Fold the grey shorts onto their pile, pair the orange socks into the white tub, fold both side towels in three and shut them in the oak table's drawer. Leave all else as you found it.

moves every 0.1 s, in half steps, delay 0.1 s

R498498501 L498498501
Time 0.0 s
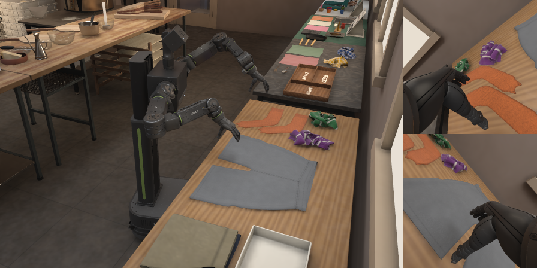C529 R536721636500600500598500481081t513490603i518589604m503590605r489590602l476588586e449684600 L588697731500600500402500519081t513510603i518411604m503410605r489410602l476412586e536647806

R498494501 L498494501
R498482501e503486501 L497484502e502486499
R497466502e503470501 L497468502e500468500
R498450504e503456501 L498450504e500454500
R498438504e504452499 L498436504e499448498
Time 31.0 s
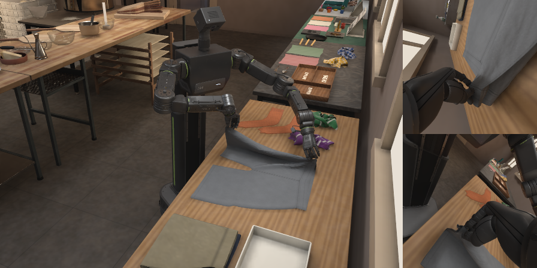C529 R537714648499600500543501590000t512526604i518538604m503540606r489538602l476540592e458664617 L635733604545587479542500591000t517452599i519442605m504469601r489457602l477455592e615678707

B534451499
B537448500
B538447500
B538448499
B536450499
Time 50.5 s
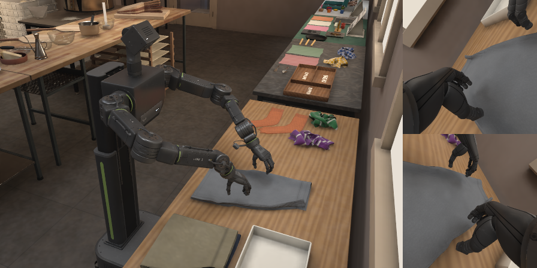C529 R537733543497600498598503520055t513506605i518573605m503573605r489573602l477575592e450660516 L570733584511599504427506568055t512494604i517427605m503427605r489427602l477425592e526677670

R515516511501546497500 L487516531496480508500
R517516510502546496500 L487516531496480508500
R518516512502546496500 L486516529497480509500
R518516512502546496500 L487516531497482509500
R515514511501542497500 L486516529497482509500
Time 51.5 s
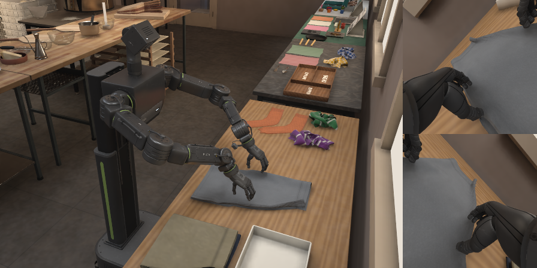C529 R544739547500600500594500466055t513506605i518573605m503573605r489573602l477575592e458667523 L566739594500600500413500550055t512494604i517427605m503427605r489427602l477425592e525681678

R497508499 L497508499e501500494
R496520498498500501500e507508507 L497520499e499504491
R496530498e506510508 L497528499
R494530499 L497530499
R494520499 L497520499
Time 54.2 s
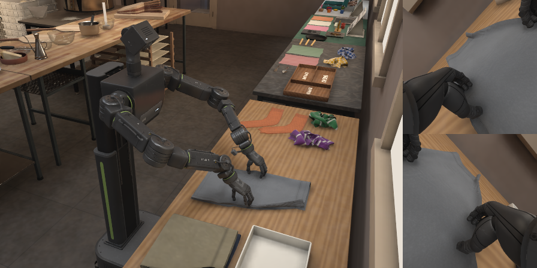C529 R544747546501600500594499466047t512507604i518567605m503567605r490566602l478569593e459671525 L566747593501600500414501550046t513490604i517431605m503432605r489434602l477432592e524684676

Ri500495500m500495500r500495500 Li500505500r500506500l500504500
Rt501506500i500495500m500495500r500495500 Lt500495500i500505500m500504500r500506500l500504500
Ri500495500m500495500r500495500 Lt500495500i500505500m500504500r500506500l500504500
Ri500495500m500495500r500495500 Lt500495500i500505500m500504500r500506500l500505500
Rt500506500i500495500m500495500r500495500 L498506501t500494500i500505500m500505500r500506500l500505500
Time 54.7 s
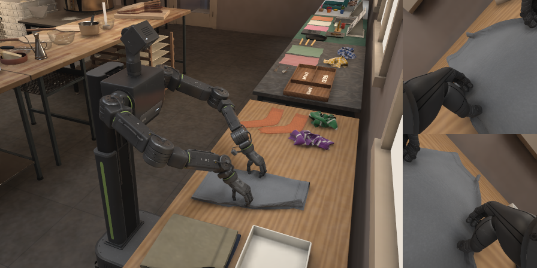C529 R544747546501600500594499466040t512509604i518561605m503561605r490559602l476576591e459671525 L566747593501600500414501550040t512489604i517435605m503437605r489443602l477438592e524684676

Ri500495500m500495500r500495500 Li500506500r500506500l500505500
Rt500506500i500495500m500495500r500495500 Lt500494500i500506500m500505500r500506500l500505500
Ri500494500m500495500r500494500 Lt500494500i500506500m500505500r500506500l500506500
Rt501506500i500494500m500495500r500494500 Lt500493499i500507499m500505500r500506499l500506500
Rt501506500i500494500m500495500r500494500 Lt500493499i500507499m500505500r500506499l500506500
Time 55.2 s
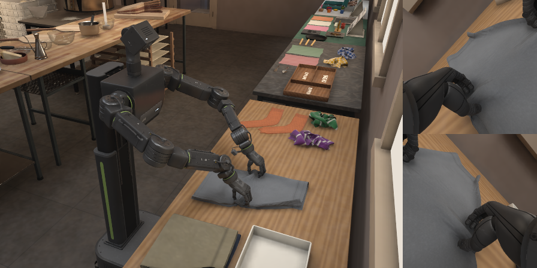C529 R544747546501600500594499466031t512511605i518555606m503554605r490552602l476576591e459671525 L566747593500600500414501550032t512486605i517440606m503442605r489452603l476447592e524684676

Rt501507500i500493500m500495500r500494500 Lt500493500i500507500m500505500r500506500l501506500
R496506501i500493499m500495500r500494500 Lt500494500m500505500r500505500l501506500
Rt500507500i500492499m500495500r500494499 Lt501493500i500506500m500505500r500505500l500506500
Rt500508500i500492499m500494500r500494499 Lt501492500i500508499m500505500l500506500
Rm500494499r500495500 Lt500491500i500509499m500505500
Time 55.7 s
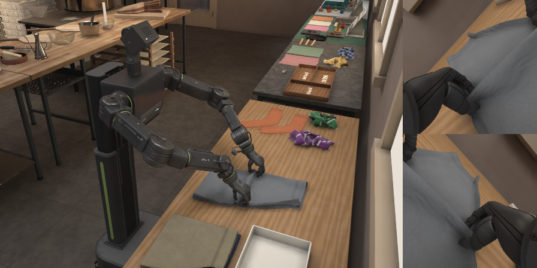C529 R544747546501600500594499466020t512515605i518547606m503548605r490543603l476576591e459671524 L566747593500600500414501550021t512481605i518446606m503449605r489459603l477456592e524684676

Rt500509499i499493498m500494499 Lt500491499i500509499m500506500
Rt500505499m500494500 Lt500496499i500508499m500506500
Rm500495500 Li500508499m500506500
Rt501512498m501498499l500499500 Li500503499m500507499
Rt502525493i499490496m501496497l500498501 Lt501492499i499504499m500502499
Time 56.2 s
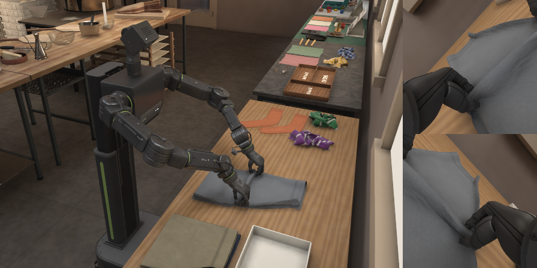C529 R544747546501600500594499466012t512517605i518542605m503541606r489539603l476576591e459671524 L566747593500600500414500550012t512479605i518454606m503455606r489461603l477460592e524684676

Rt504535487i498484493m501493495l500497501 L495506503t502479495i499509497m501505498
Rt504534485i498483491m501492495r500499499 Lt504467488i498515493m501507495
Ri497483491m501491495l501499500 Lt505461482i498520490m501510494
Rt504532485i498483491 L499506503m501509495
L498508501
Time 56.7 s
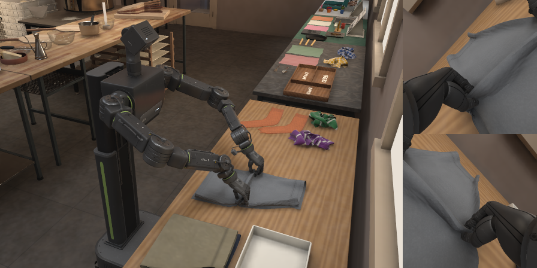C529 R543747546501600500594499466003t513525604i518541605m505541605r489539602l477573592e459671524 L565747593500600500414500550003t513474605i519457606m503459604r489461603l477460592e524684676

Rm501490495
Ri498481490l500499500 L499506503
R499508498t504532485
hold
L499508503
R497506499t504533485m503490495
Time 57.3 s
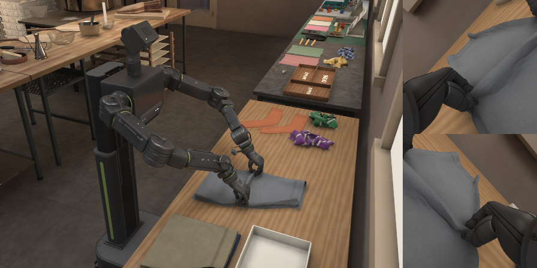C529 R543747546501600500594499466002t513526604i517541605m502540605r489539602l477572592e459671525 L565747593500600500414500550003t512473605i518457606m507459605r489460603l477460592e524684676

hold
Ri497481490
hold
Rm503489495
Rt504533484 L499506503
Rt504534484
Rm502489494
L499508503
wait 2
R500506500
L499506503
hold
R498506501
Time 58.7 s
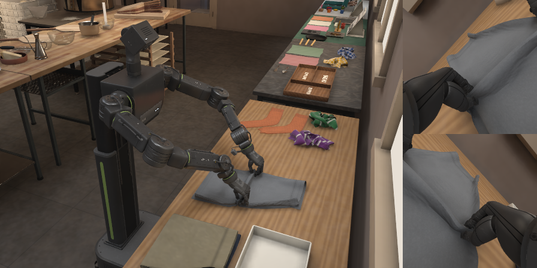C529 R544747546501600500594499466002t514526605i519541605m504540606r489539602l477572592e459671525 L565747593500600500414500550003t512473605i518457606m507459605r489460603l477460592e524684676

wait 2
R498488501 L499488503
R498470501 L499470503
R500452500 L499452503t504466483
R497442499500500500500 L498444501
R496440501 L497442502
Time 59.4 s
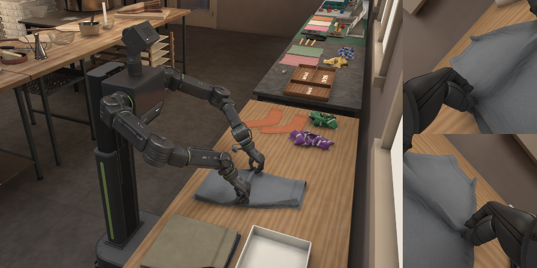C529 R544742546501600500594499466002t514526605i519541605m504541606r489539602l477572592e458669523 L566742593500600500414500550003t512473605i518457606m507459605r489460603l477460592e525683677

R496442501501500502500e497466492 L497442502
R498444501e502464496 L498442501
R500444500 L498444501501498502500
R498446501 L499446503
R497446499 L498448501
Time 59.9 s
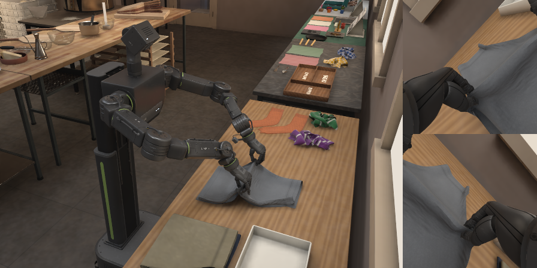C529 R544729546500600500594500466002t514526605i519541605m504541606r489539602l477572592e457661521 L566730593500600500413500550003t512473605i518457606m507459605r489460603l477460592e526677679

R497462499 L498462501
hold
R498494501
hold
hold
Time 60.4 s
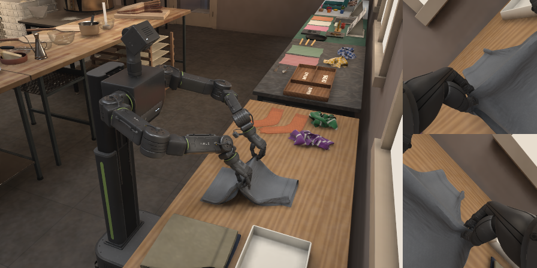C529 R544724546500600500594500466002t514527605i519541605m504541606r489539602l477572592e456658520 L566724593499600500413499549003t512473605i518457606m507458605r489460603l477460592e527674679

hold
L497498502
R496496501 L497496502e502490499
R497488499e504488502 L498488501e501482497
R497476499e505476504 L498474501e501472497
R498460501e505462504 L498460501e501462497
R497448502e504454502 L497448502e501454497
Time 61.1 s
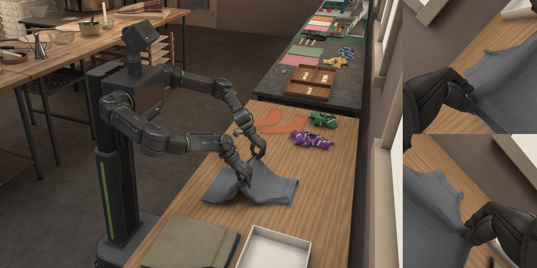C529 R544722546500600500594500466002t514527605i519541605m504541607r489539602l477572592e456656520 L566722593499600500413499549003t512473605i518457606m507458605r489460603l477460592e527672679

R497436502e501446502 L497436502e501446497
R497436499e501444502 L498434501e501444497
R497440499e504448502 L498440501e501446497
R497446499e504452502 L498446501e501448497
R498450501e504454502 L498450501e501452497
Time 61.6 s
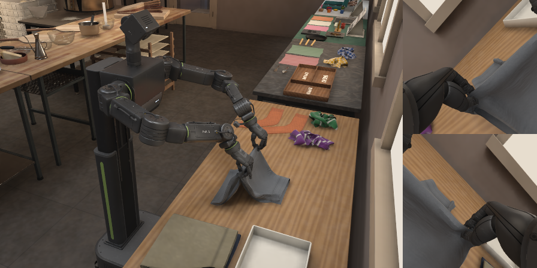C529 R544710546500600500594500466002t514527605i519541605m504541607r489539602l477572592e456644520 L566710594500600500413499549003t512473605i518457606m507458605r489460603l477460592e528660679

R497452502e504456502 L498452501e501454497
R497458502e504460502 L497458502e499458496
R496450501e504456502 L497450502e499454496
R497448499e504452502 L497448502e499450496
R497444499e504448502 L498444501e499448496
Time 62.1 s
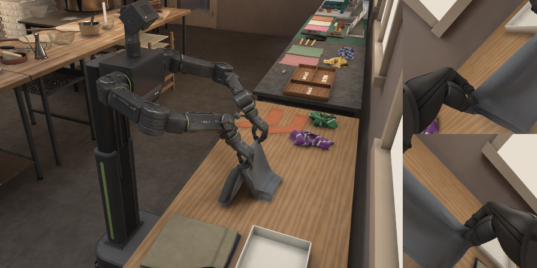C529 R544700546500600500594500466002t514527605i519541605m504541607r489539602l477572592e456634520 L566700594499600500413499549003t512473605i518457606m507458605r489460603l477460592e528650679

R497444499e505448504 L498444501e499446496
R497444502e505448504 L498444501e499446496
R497442502e505446504 L497442502e501444497
R497446502e505448504 L497446502e501448497
R497448499e504452502 L497448502e501452497
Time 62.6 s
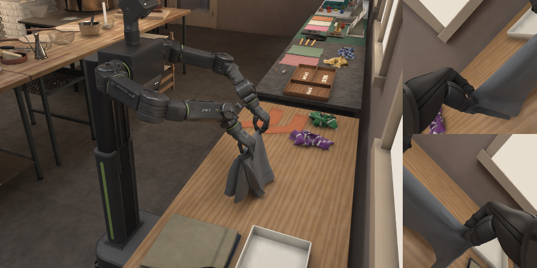C529 R544688546500600500594500466002t514527605i519541605m504541607r489539602l477572592e456622520 L566688593499600500413499549003t513473605i518457606m507458605r489460603l477460592e528638679

R497456499e505458504 L498456501e499456496
R497464499e505462504 L498464501e498460494
hold
L497490502
hold
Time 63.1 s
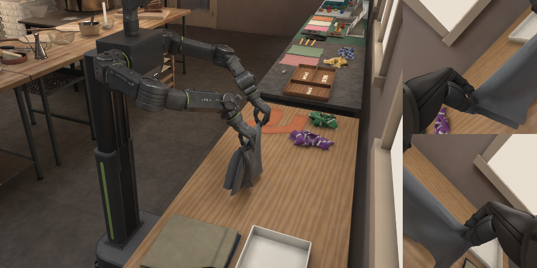C529 R544679546500600500594500466002t514527605i519541605m504541607r489539602l477572592e456613520 L566679593499600500413499549003t513473605i518457606m507458605r489460603l477460592e527629679

hold
hold
hold
hold
hold
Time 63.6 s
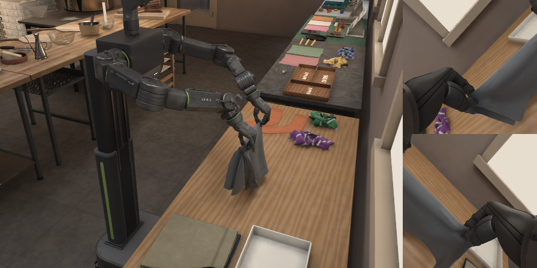C529 R544679546500600500594500466002t514527605i519541605m504541607r489539602l477572592e456613520 L566679594499600500413499549003t513473605i518457606m507458605r489460603l477460592e527629679

hold
hold
hold
hold
hold
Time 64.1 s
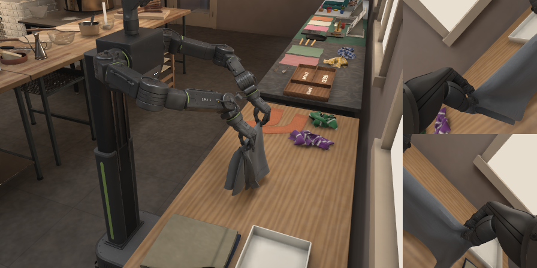C529 R544679546500600500594500466002t514527605i519541605m504541607r489539602l477572592e456613520 L566679594499600500413499549003t513473605i518457606m507458605r489460603l477460592e527629679

hold
hold
hold
hold
hold
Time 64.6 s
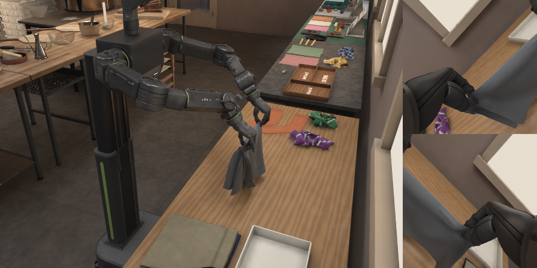C529 R544679546500600500594500466002t514527605i519541605m504541607r489539602l477572592e456613520 L566679594499600500413499549003t513473605i518457606m507458605r489460603l477460592e527629679

hold
hold
hold
hold
hold
